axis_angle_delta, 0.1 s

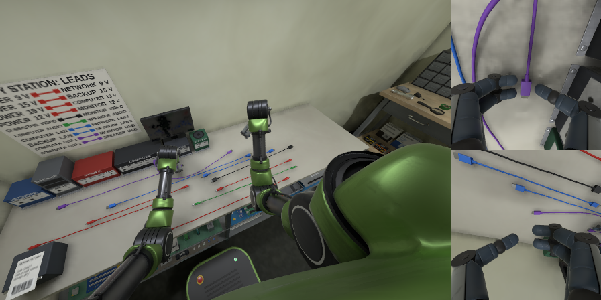R 583 -381 1045, 27 12 -95, -38 92 1, 19, tips 0 -19 130, 12 17 131, -12 17 131. L 666 19 856, 4 -5 -100, 100 0 4, 25, tips 0 22 130, 12 -20 131, -12 -20 131. Base. Head -24 50. Camera 105 -33 1601, 58 -26 -77, -41 -91 0

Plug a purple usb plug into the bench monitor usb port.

right position: 0.0 0.0 0.0; thumb: 0.0 0.0 0.0; index: 0.0 0.1 0.0; middle: 0.0 0.0 0.0
left position: 0.1 0.1 -0.7; rotation: -0.30 -0.95 0.13 0.2; gripper: 2.5; thumb: 0.0 0.0 0.0; index: 0.0 0.0 0.0; middle: 0.0 0.0 0.0
base: 0.0 0.0 0.0
